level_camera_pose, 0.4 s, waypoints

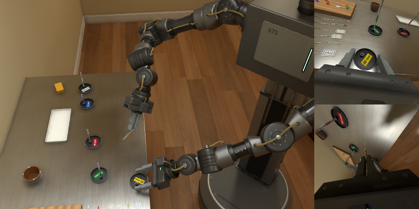R -107 977 840, -30 74 -60, 77 56 30, 5. L -76 1061 652, -88 48 1, 1 0 100, 66. Camera 1961, 0 71 70, 100 1 0
R473744460470574440577556530005 L481765413412548501501500600066

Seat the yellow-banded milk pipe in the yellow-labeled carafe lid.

R477742433495579439599510506000 L481766413413549501501500600057
